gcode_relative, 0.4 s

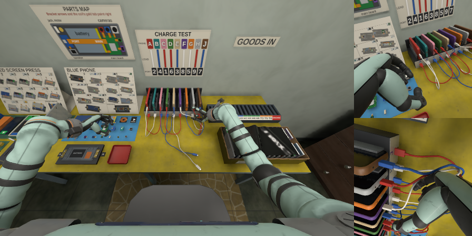R 550 -95 910, 55 82 -12, -14 -5 -99, 48, tips 13 -2 104, 13 80 105, 5 37 62. L 377 278 1013, 2 -57 -82, -100 -4 1, 13, tips 14 -21 91, 14 -58 91, 5 -36 62. Base. Head 0 49. Camera 99 1 1442, 62 0 -79, 0 -100 0

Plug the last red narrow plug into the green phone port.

T1 G91 G1 X-0.3 Y-0.6 Z0.1 A0.0 B0.0 C0.0 S48.8
T2 G91 G1 X-0.4 Y-0.8 Z0.4 A0.0 B0.0 C0.0 S13.9
M100 (base) 12.3 -100.4 -0.1
